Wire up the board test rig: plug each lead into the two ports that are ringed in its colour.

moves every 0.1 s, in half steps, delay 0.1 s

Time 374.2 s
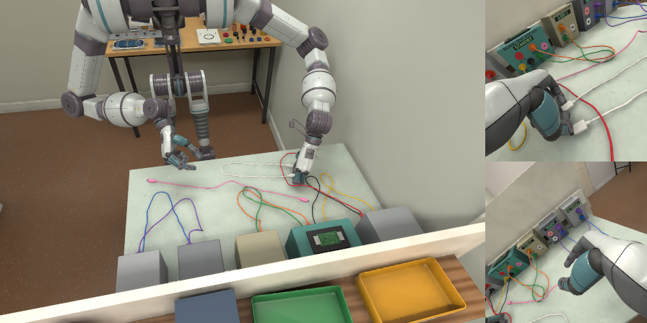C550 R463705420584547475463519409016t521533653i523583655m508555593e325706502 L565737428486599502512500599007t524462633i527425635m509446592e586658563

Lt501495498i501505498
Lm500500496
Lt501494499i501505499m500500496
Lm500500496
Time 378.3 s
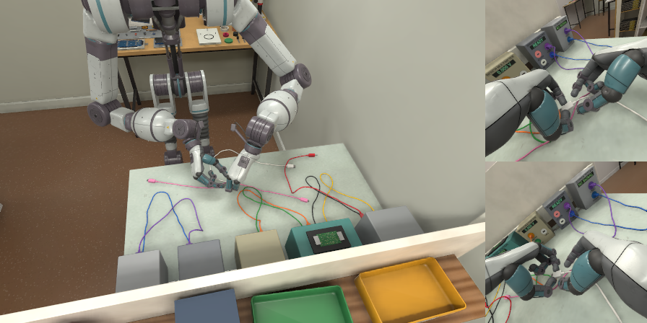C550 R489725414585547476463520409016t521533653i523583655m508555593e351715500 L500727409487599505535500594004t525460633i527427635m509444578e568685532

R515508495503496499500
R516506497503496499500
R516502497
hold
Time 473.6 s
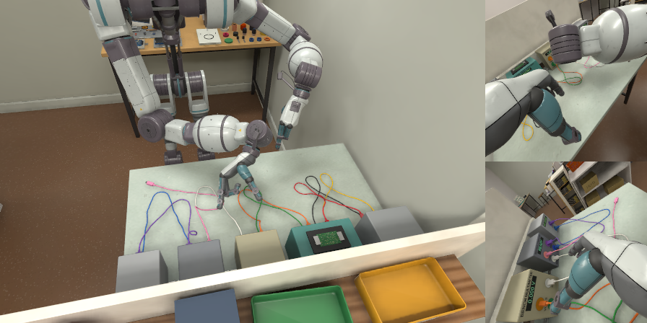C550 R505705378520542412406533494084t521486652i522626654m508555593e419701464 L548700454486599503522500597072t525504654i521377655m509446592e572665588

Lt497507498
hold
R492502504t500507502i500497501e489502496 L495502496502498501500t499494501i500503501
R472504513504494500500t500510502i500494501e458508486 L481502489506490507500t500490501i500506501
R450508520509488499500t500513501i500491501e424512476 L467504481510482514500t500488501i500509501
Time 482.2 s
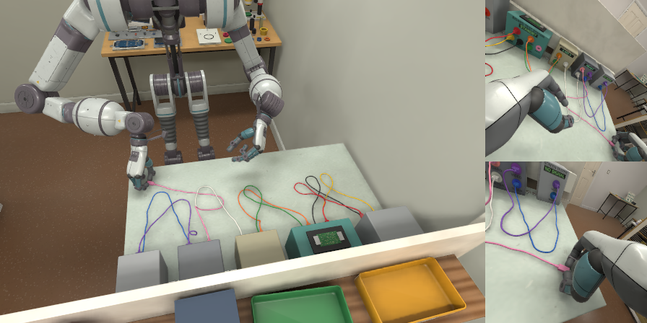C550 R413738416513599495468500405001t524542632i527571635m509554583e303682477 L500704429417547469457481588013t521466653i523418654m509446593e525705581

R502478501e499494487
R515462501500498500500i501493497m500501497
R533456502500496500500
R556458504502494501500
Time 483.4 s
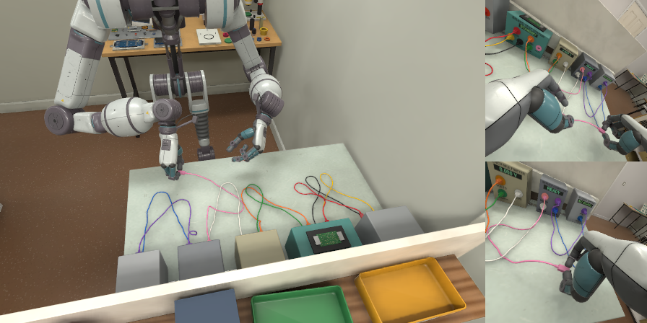C550 R448722419514599498482500402001t524542632i527571635m509555579e331695461 L500704429417547469457481588013t521466653i523418654m509446593e525705581

R592480506500488500500e587516468
R590478506501488498500e586512470
R590476504501488498500e587508473
R590478506501490498500e586506475
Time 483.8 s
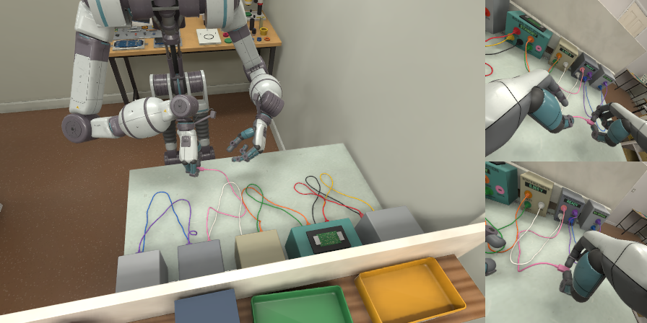C550 R466717420514599499490500400001t524542632i527571635m509555579e349698455 L500704429417547469456481588013t521466653i523418654m509446593e525705581

R592478506498490499500e588502475
R592480506498488499500e586500477
R592478505500488500500e585496478
R588482505501488498500e580494481
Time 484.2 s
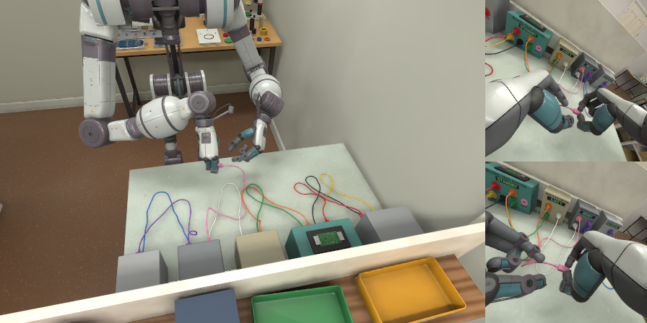C550 R485713421514599499498500400001t524542632i527571635m509555579e367699450 L500704429417547469456481588013t521466653i523418654m509446593e525705581

R580488504501488498500e570492485
R539506504501488498500
R485520501499488497500t505506498m500501499
R436536500500490500500 L481506495t505502501
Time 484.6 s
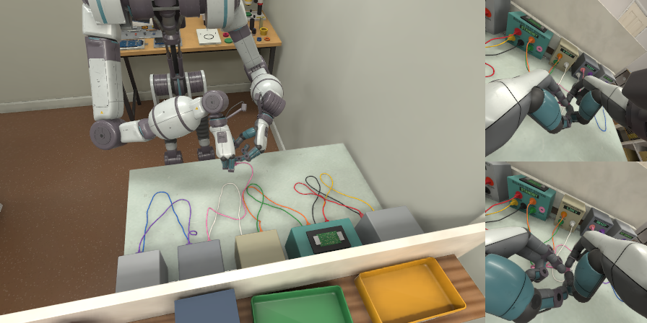C550 R497712421514599501507500400000t521543632i527571636m509555579e379698446 L502704430417547470457481588011t517464652i523418654m509446593e526704581

R412544495500492500500e393498513 L467512490t506501501
R408540494498492499500e384488512 L456522488t502500501
R411540492500490500500 L446532484t499500500
R419538495500488500500 L437540481
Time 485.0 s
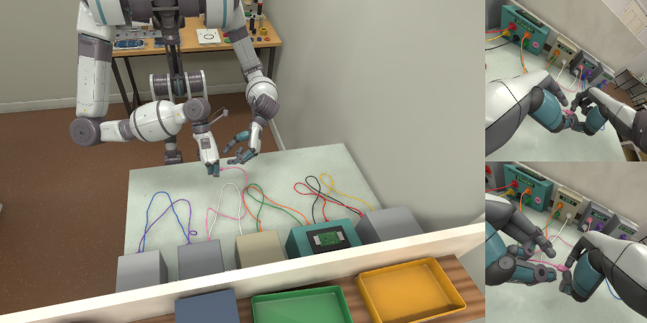C550 R480720421514599501514499401002t525542633i527571636m509556578e360697449 L494707428417547470457481588013t523466654i523418654m509446593e522706580

R423536495500490500500 L429548478
R435530497500494500500e419480517 L430550480
R450522496 L440548484
R469516497502498501500 L454542487
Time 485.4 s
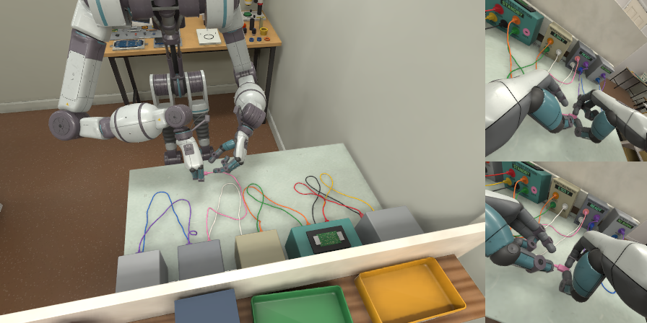C550 R466727420514599502520499402002t525542633i527571636m509556578e340694453 L481716423417547470457481588013t521466653i523418654m509446593e511710577

R485508499 L469536491
R496502499 L483524494e475506497
L493514497
hold
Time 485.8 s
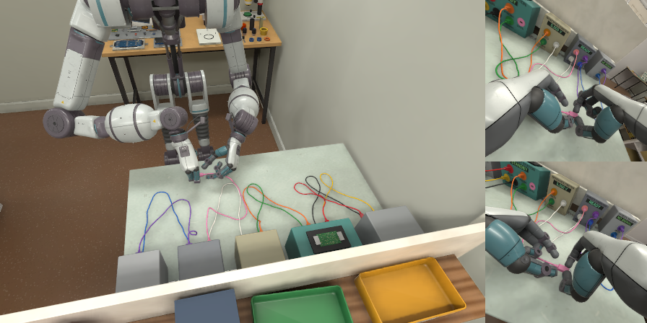C550 R463728419513599503520500402002t525542633i527571636m509556578e335692454 L475723422417547469457481588013t521466653i523418654m509446593e505712576

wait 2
R500500500
hold
L500502500
L496506499502502501500
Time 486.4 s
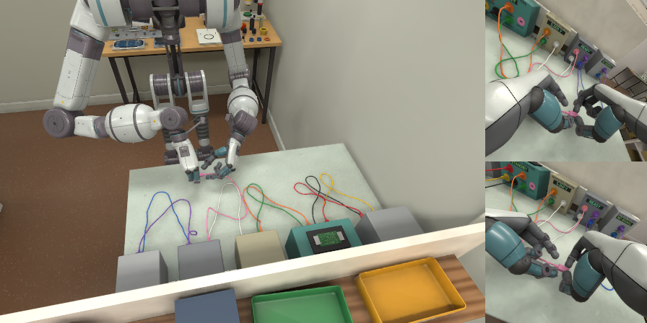C550 R463728419513599503520500402002t525542633i527571636m509556578e335692454 L475723422417547469457481588013t521466653i523418654m509446593e504712576

L491510495504506501500
L489512494505508504500
L489512494505508504500
L487510495
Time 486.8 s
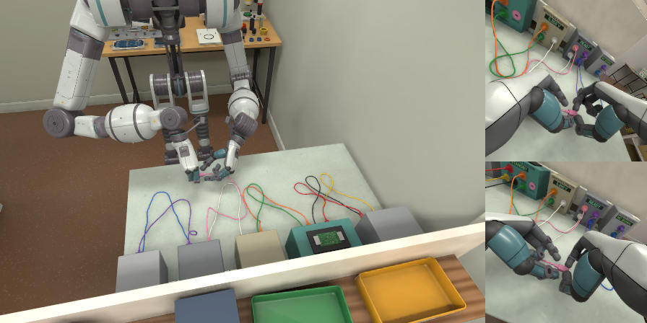C550 R463728419513599503520500402002t525542633i527571636m509556578e335692454 L473725421415547474460478589013t521466653i523418654m509446593e506713574

L485504494502502501500
L488500498
hold
Lt502500500
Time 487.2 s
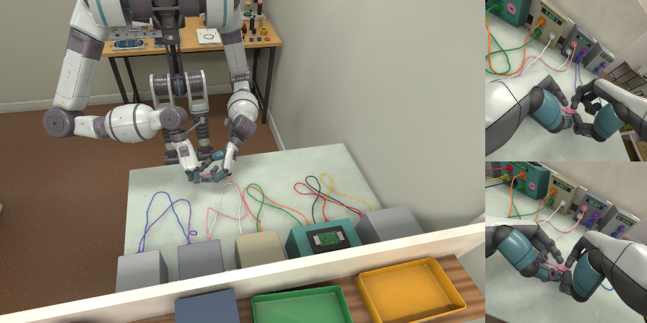C550 R463728419513599503520500402002t524542633i527571636m509556578e335692454 L471726420415546476462477590013t520466653i523418654m509446593e506713572

Lt502499500
Lt501496500i500503500
hold
Lt501496500i500503500
Lt501496500i500503500
Lt501496500i500503500
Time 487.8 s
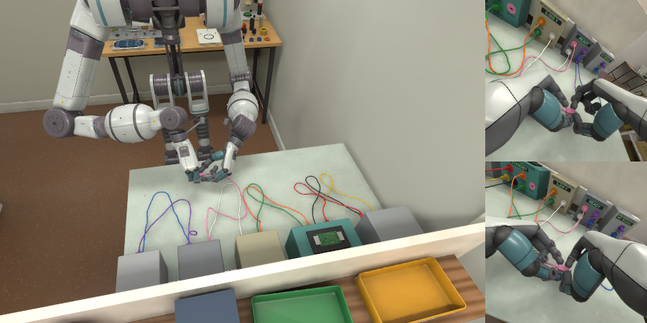C550 R463728419513599503520500402002t524542633i527571636m509556578e335692454 L471726420415546476462477590008t520463653i523421654m509446593e506713572

Lt502496500i501503500
Lt502496500i501504500
Lt502496500
Lt502495500i500503500
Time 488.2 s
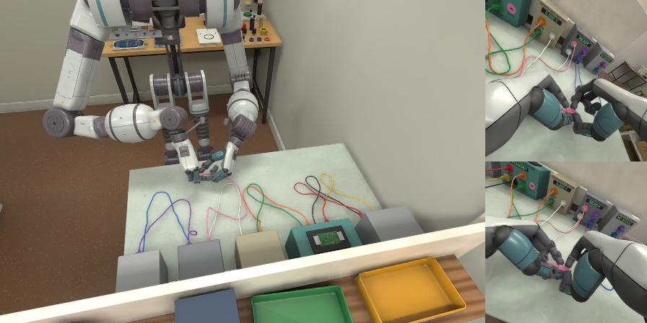C550 R463728419513599503520500402002t524542633i527571636m509556578e335692454 L471726420415546476462477590003t520459653i524425655m509446593e506713572

Li499499500
Lt502496499i500503499
Lt502491498i501509498m500500497
Lt503486496i502514496m500501496
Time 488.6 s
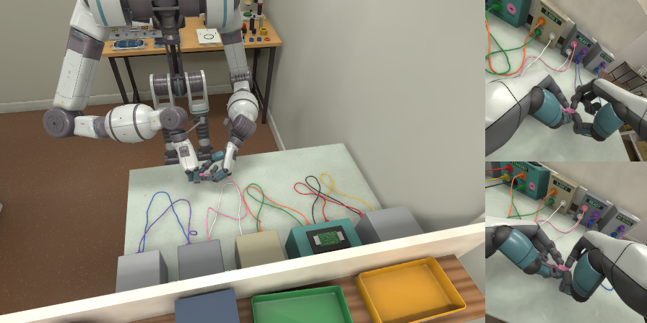C550 R463728419513599503520500402001t524542633i527571636m509556578e335692454 L471726420415546476462477590001t520457653i524426655m509446593e506713572

Lt503485496i502514496
Lt503489497i502510497m500500496
Lt502493498i501506498m500500496
Lm500500496
Lm500500496
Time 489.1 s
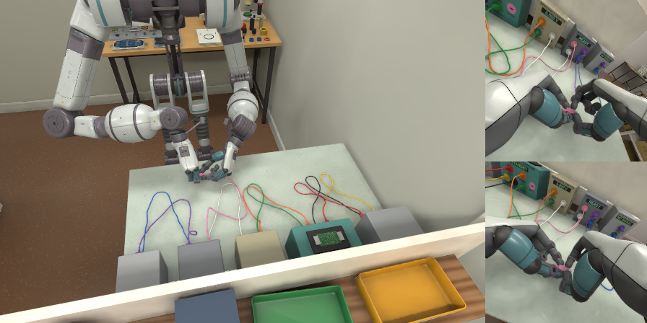C550 R463728419513599503520500402001t524542633i527571636m509556578e335692454 L471726420415546476462477590000t520457653i524427655m509446587e506713572

Lm500500496
Rt501503499i501496498 Lt502490498i501509498m500500496
Rt500501500i500499500 Lt502489497m500500497
Rt500499500i500501500 Lt503489497m500499497
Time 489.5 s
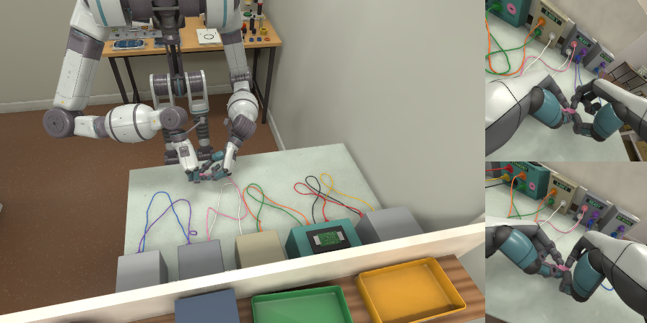C550 R463728419513599503520500402002t524542633i527571636m509556578e335692454 L471726420415546476462477590000t520457653i524427655m509446582e506713572

Li502510497
Rt500498500i500501499
Ri500501499 Lm500499499
Rt500494500i499505499
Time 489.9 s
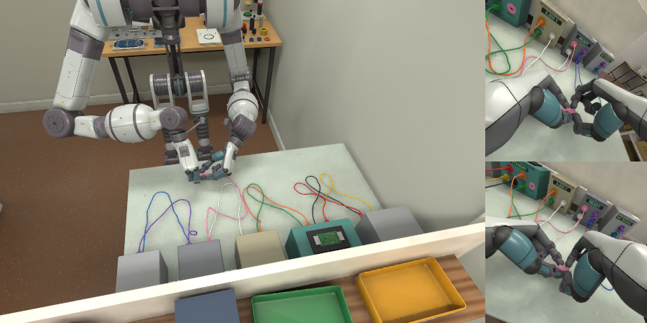C550 R463728419513599503520500402003t524541632i527573636m509556578e335692454 L471726420415546476462477590000t520457653i524427655m509445580e506713572

Rt501491502i499509500m500499506
Rt500490501i499506500m500498509 Lt502487496
Rt501491502m500499510 Lt503484495i502512496
R496492500m500500508 L501500498t504481494i502513495
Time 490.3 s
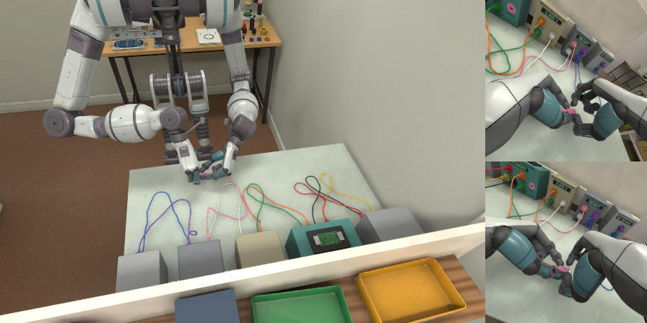C550 R463728419513599503520500402010t524537632i526580635m509555583e335692454 L471726421415546476462477590001t520458654i525429655m509444579e506713572

R485476499t501493503m500500506 Lt504479493i502514495
R474460490 L506496496t504476492i502515494
R461452473t499502500 L514486497t502484495i501512496
R452448452t499506499e456458475 L526474493500496500500t502489497i501508497m500500499
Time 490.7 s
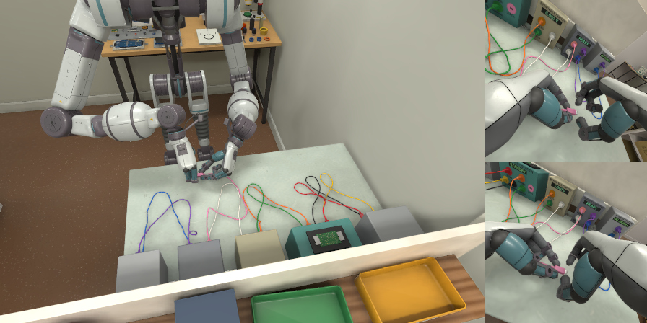C550 R460724418514599503520500402017t525530634i526580635m509554592e333690453 L471725420415546476462477590000t520456653i525428655m509444579e506713572

R445446435500500500500t499506499e449448470 L537464486500490500500i501509497
R442444421e447442471 L544456478500480500500
R440446416t500502500e449442477 L549448471501470498500e480506490
R439448413e450442479 L551442468499462497500i502511497e479508488
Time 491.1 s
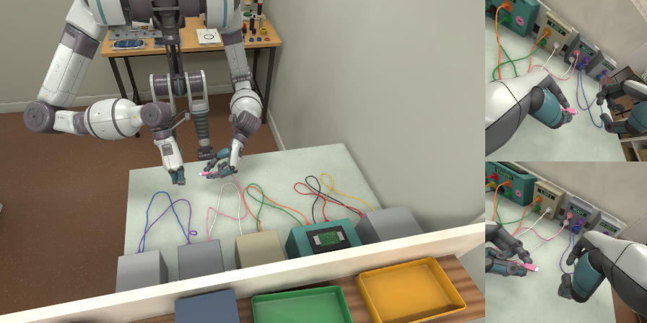C550 R450714407514599503521500402012t524535633i526580635m509554593e324681448 L478719417416546470456477587000t520456653i524427655m509444578e506714570

R440452414e454446481 L554444465499460497500t502486496i502513496e483508483
R445456420e459450485 L555448461498460499500t503484495i503515495e488508476
R451456426 L558452458498460499500t503482494i503517494e499508468
R459464438 L562462455499458497500t503480494i503519493e506508462
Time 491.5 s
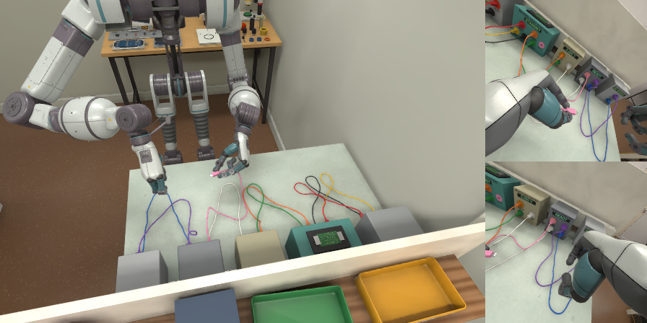C550 R438704390514599503521500402010t524537633i526580635m509554593e314670444 L489708410428547449435478572000t520456653i524427655m509444578e503715566

R467474451 L564472454501458498500t503479493i503521492e507508458
R478480468 L568478451501458498500e507506452
R487490482 L568488451501458498500e509506448
L568496451499458497500e511506447
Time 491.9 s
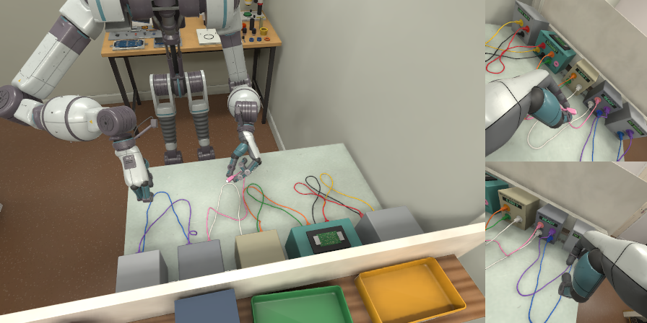C550 R431697379514599503521500402010t524537633i526580635m509554593e310664443 L503701400445547431417478552000t520455653i524427655m509444578e505716558

L570504449499458497500e512506445
L570508449499458497500e515502442
R500498500 L571514454501458498500e512500440
L570520456501458498500e501502441
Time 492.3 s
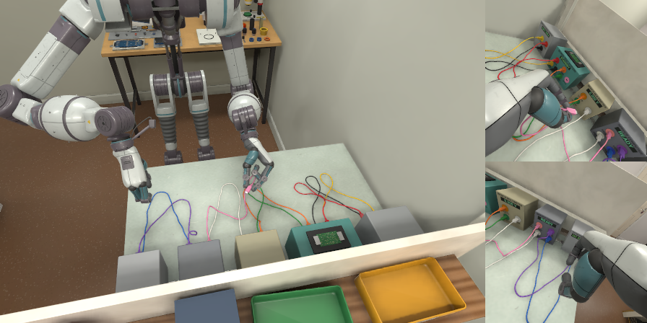C550 R431697378514599503520500402010t524537633i526580635m509554593e310663442 L518701390467547418406479526000t520455653i525427655m509444578e508717548

L570528460501458498500e507500443
L570534462501458496500e519496443
L571540465501458496500e515496444
L569542464501458498500e513494437
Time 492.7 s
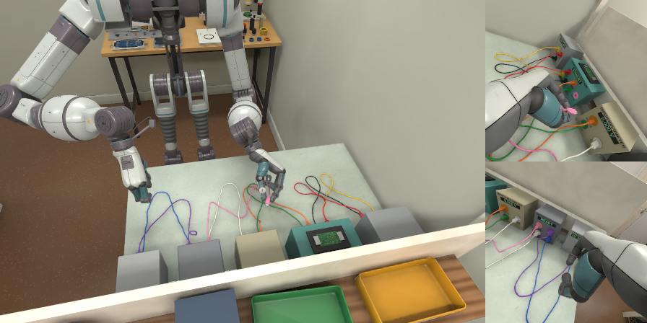C550 R430697379514599503520500402010t524537633i526580635m509554593e310663442 L533706381491547412402480499000t520455653i525427655m509444578e511717537

L564546460503458499500e497494428
L555544455503462499500e497492422
L540540451501470498500e511486425
L526538452501480498500e514486439
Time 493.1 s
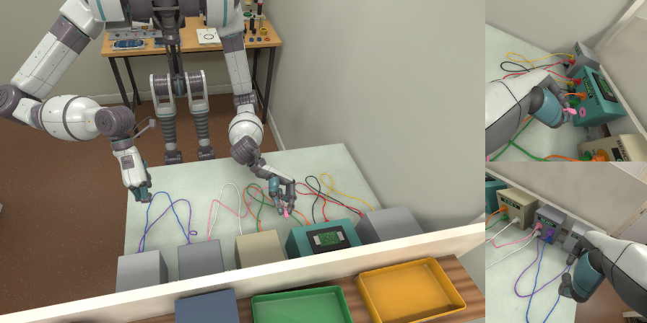C550 R431697378514599503520500402010t524537633i526580635m509554593e310663442 L547714373516547413406481472000t520455653i525427655m509444578e512716523

L517524459e507490453
L508516473
L502510488
L500502494t503484495i502516495
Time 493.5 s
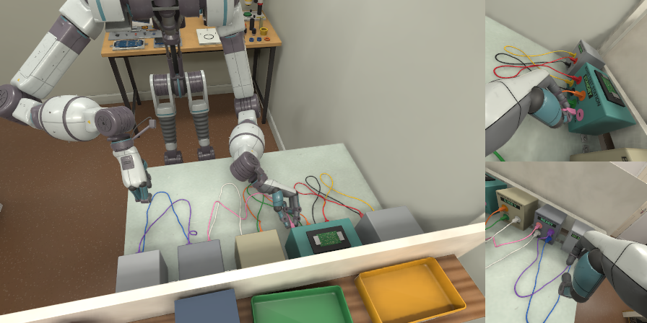C550 R431697378514599503520500402010t524537633i526580635m509554593e310663442 L551720365524547415409481464000t520455653i525427655m509444578e514714513

Lt502490497i501510497
hold
hold
hold
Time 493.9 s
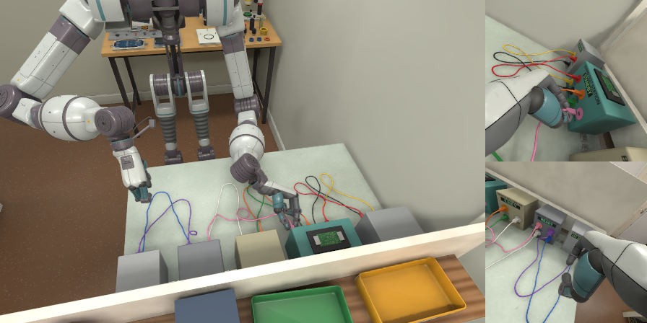C550 R430697379514599503520500402010t524537633i526580635m509554593e310663443 L551720364523547415408481464000t520456653i524427655m509445578e514714513

hold
hold
L502498494507500498500
L502498490513500499500
L503498486t502488497i502512496
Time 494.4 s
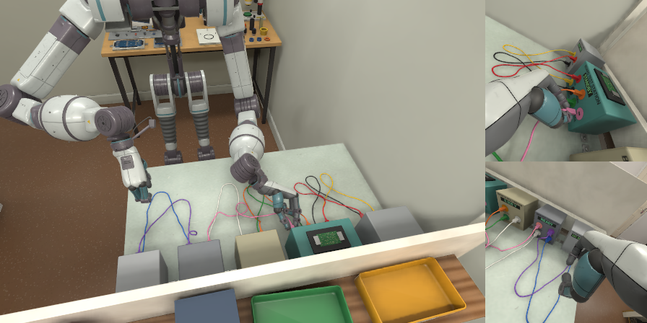C550 R430697379514599503520500402010t524537633i526580635m509554593e310663442 L551720364524549416408482464000t520456653i524427655m509445578e514713512

L502502490504500500500t502489497i502511497
L501500492
L500498494t502489497
L500498494
